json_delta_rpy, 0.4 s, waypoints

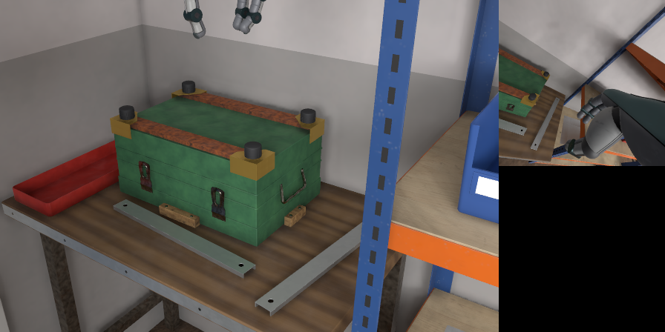R 463 -83 476, 0 0 -100, 97 -24 0, 44, tips 15 18 124, 21 76 125, 4 76 125. Base. Camera -9 -598 634, 63 62 -46, 70 -71 -1

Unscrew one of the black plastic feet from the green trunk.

{"arm": {"position": {"x": 0.2, "y": 1.0, "z": 0.9}, "rotation": {"roll": -0.1, "pitch": 0.0, "yaw": -0.1}, "thumb": {"thumb_x": 0.1, "thumb_y": -0.4, "thumb_z": 0.0}, "index": {"index_x": 0.0, "index_y": 0.2, "index_z": 0.0}, "middle": {"middle_x": 0.0, "middle_y": 0.1, "middle_z": 0.0}}, "base": {"forward": 0.0, "left": 0.0, "turn_left": 12.6}}
